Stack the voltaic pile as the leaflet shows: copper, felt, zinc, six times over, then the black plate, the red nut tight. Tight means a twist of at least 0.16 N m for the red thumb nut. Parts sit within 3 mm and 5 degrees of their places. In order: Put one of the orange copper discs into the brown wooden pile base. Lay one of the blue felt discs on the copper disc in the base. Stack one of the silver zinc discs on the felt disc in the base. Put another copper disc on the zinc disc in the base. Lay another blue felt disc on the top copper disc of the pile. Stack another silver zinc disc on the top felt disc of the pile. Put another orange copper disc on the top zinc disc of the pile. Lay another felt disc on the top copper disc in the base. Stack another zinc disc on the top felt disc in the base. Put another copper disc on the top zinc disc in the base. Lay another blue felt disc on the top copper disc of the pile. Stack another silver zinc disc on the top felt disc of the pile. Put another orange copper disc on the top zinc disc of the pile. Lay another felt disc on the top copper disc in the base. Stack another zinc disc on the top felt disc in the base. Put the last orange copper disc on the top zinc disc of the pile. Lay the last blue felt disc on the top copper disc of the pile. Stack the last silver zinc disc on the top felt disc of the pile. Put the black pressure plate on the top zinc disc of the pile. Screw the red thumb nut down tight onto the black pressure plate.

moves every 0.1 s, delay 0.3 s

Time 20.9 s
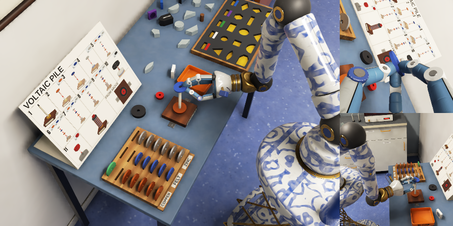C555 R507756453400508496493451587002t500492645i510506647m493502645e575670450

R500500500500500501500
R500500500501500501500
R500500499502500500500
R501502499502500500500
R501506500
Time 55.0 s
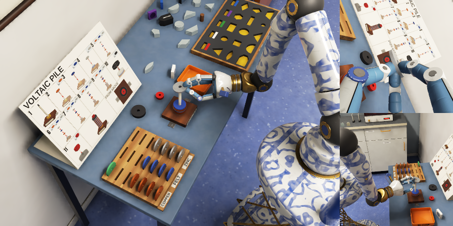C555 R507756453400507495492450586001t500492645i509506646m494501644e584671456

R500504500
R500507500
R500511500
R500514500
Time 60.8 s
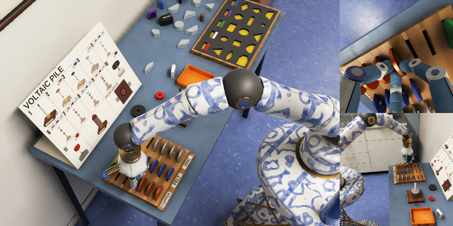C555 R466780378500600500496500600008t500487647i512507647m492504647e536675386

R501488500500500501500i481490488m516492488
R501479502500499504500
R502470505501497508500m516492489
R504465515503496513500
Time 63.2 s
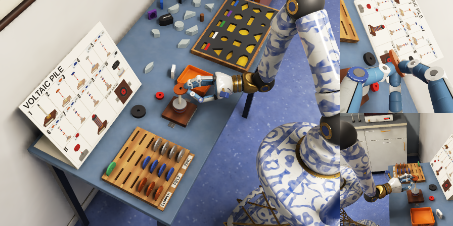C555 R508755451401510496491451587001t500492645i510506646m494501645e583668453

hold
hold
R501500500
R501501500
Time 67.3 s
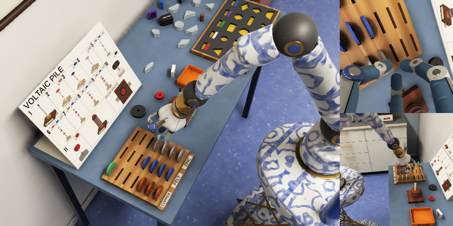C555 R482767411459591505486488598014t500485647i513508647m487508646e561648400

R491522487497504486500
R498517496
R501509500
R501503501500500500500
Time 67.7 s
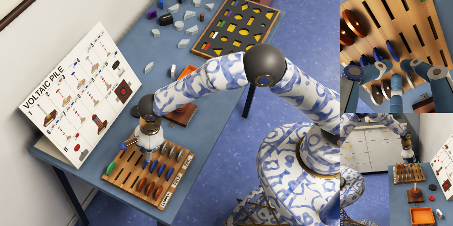C555 R475773397495600501495499600015t500485647i514508647m487508646e544663391

hold
hold
hold
hold
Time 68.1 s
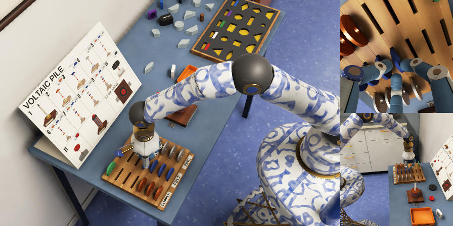C555 R475778395500600500496500600015t500485647i514508647m487508646e540668391

R500504500t500505500i496498500m504498500
R500508500
R500506500t500505500i495498500m504497500
Rt500503500i499500500m502499500
Rt500504498i494496496m505497497
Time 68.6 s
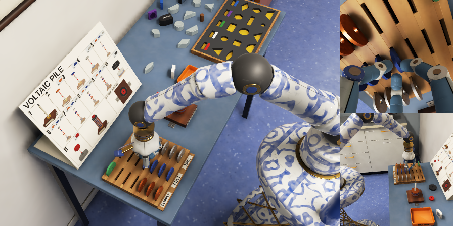C555 R475779395500600500496500600011t500487647i512507647m488507647e540668391

Rt500508495i488493492m511495493
Rt500511493i484490489m514493490
R500500500i485491490m512495492
Rt500509495i485490491m511496494
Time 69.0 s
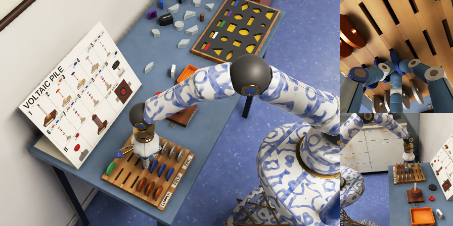C555 R475780395500600500496500600006t500490647i511507647m490505647e540669391

R500498500i486491492
R500494500
R500487500500500501500i485490491
R501477501502498506500
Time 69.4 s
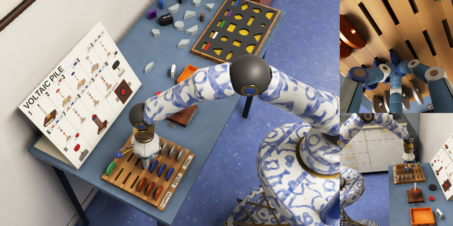C555 R475781395500600500496500600002t500492645i510506646m493503644e540669391

R502469505503497512500m511497494
R504465514505496518500
R506465525506494522500i486489490m512498494
R509471534507493524500
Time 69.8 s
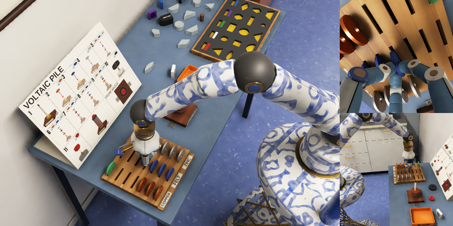C555 R474775396496600501495499600002t500492645i510506646m493503644e543664390

R511480541507494524500
R515488543507493524500
R518494544507493525500m511499495
R523496541507493525500e526498549
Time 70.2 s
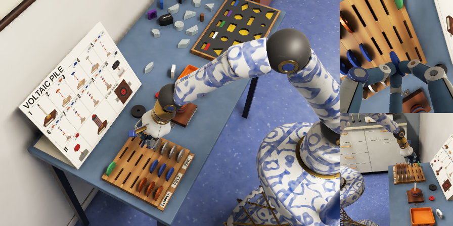C555 R476760406464593507489488599002t500492645i510506646m493503644e559649393

R528496537507492525500e522503546
R533497531506491525500t500509495i485492491m511494493e516509544
R536499528505491525500e511516547
R538500526504491525500e509525553
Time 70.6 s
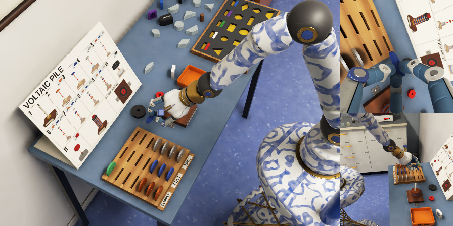C555 R483756425432573511486473595002t500492645i510506646m493504644e572644410

R537500527504491526500e511534559
R532502530504491525500e512544561
R524506532504492523500e512549557
R512509526503494517500e507542541
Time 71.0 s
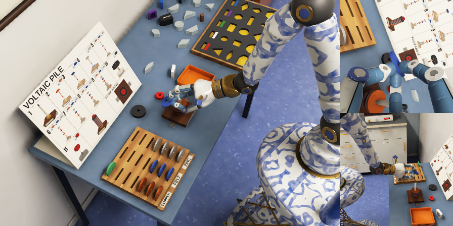C555 R498754438409542506487459590002t500492645i510506646m493503644e578650430

R502510518502496510500i486490491m512496493
R498506509
R499503504500500501500
hold
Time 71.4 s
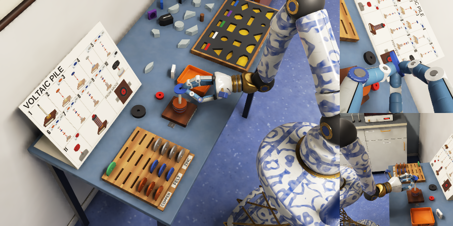C555 R508754451401511497492451587002t500492645i510506646m493502644e582667451

hold
R500500499501500500500
R500501498503500500500
R500505499
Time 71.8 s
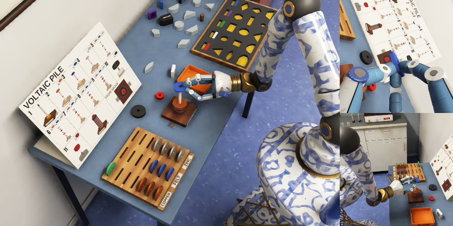C555 R507756453400507496492450586002t500492645i510506646m493503644e582671454

R500509500
R500513500
R500517500
R501523500i486489491m512497493
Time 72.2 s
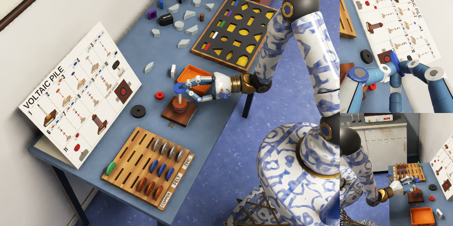C555 R507758452400507496492448585002t500492645i510506646m493503644e581672455

R501526500
R500524500
R500519500
R500511500
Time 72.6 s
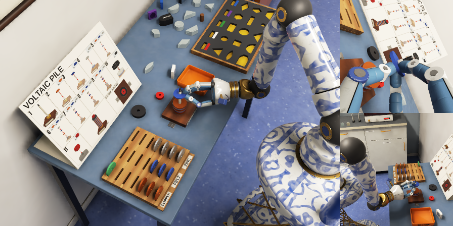C555 R507766453400507496493448585002t500492645i510506646m493503644e580679459

hold
hold
hold
Rt500505498i493494496m506499497
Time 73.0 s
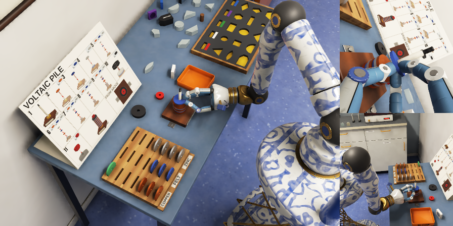C555 R507773453400507496493448585002t500492645i510506646m493503644e578688462

R501499500t500499500i499500500m501500500
R502499500i501500500m499501500
R502500500t500499500i501501500m499501500
R506499500t500498499i501501499m498501499
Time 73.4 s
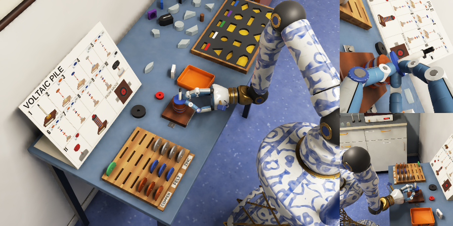C555 R507773453400507496493448585003t500492645i511506646m493503644e578688462

R510497499500500499500i501501499
R509489496499502493500m499501500
R503482491497505485500t500498501i501500500m498502501
R492482484496507479500t500497501m497503502
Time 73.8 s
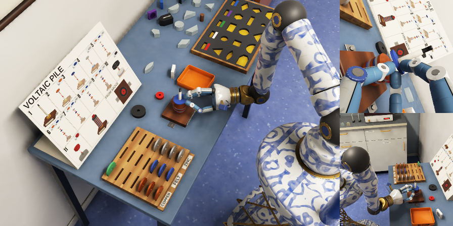C555 R509773453400508496493448585007t500489645i512507646m491504644e579687462

R481486480495508476500t500497501
R475491479494509475500m498502502
R474494479494509475500t500499501m498501501
R474496479494509475500t500499501
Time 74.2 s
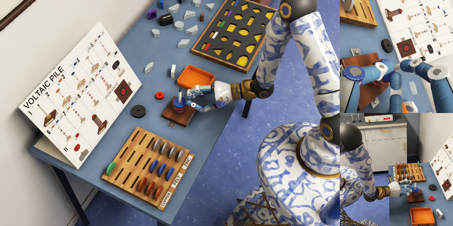C555 R508767448405531503487454588011t500487646i513507646m489506645e579670452

R474497478494509475500m499501500
R477498475494509475500
R479498473493508475500
R481500471493508475500
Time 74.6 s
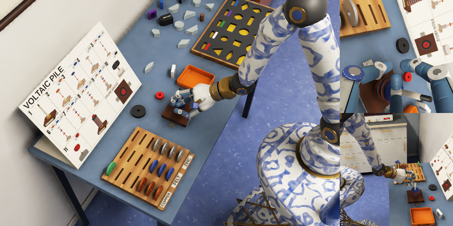C555 R498766439424564510485468593014t500485647i513507646m487507646e574651428

R483502470493507474500
R483505470493507474500e470512475
R484509472493507475500
R486515478493507475500
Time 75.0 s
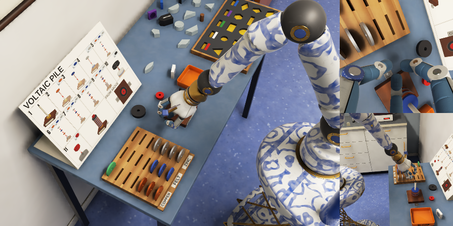C555 R490766426454588509487483598015t500485647i513507646m486508646e568646411

R489520482493506477500
R494520490496504485500
R499516497
R501509500500500499500
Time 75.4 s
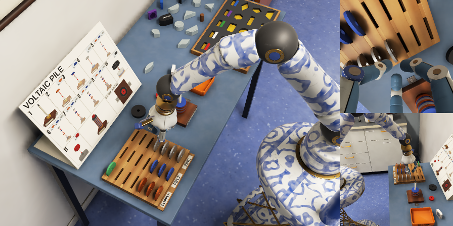C555 R484772414491600502494497600015t500485647i513507646m486508646e554655403

hold
hold
hold
hold
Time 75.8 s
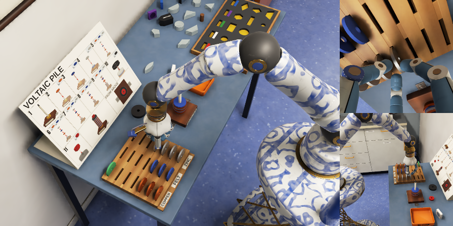C555 R483777412500600500496500600015t500485647i513507646m486508646e546663403

hold
R500505500t500506499i496498500m504498500
R500508500t500506499
R500506500t500505500m504497500
Rt500499500i500501500m504497500
Rm504497500
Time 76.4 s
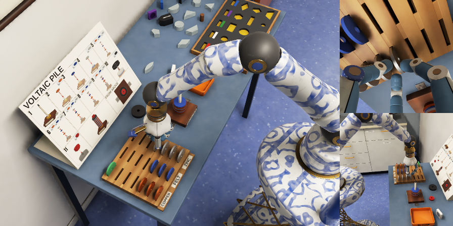C555 R483778412500600500496500600013t500486647i513507646m487508646e545663403

Rm505498500
Rm505498500
Rt500505498i493495496m507497496
Rt500511495i485491492m513493491
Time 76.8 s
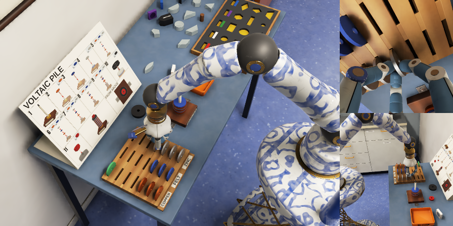C555 R483780412500600500496500600008t500488646i512507647m491504647e545664403

R500499500t500515492i480489487m518491486
R500494500i481490488
R500487500500500501500t500512493
R501479501501499506500m516492488
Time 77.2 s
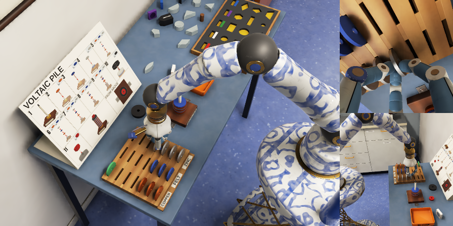C555 R483780412500600500496500600003t500491645i511506646m494502646e545664403

R503473503504497512500t500511494
R505471508506496518500
R506471514507495522500
R508475520508494524500
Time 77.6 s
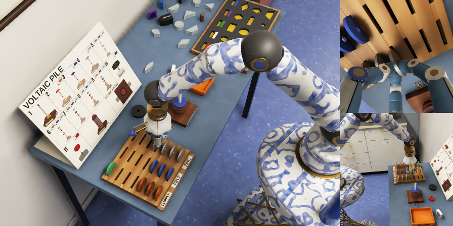C555 R483775412496600501495499600001t500492645i511505646m495502645e548660403

R511479524508494524500
R514484526507494524500
R516488528508493524500
R519492527508492524500
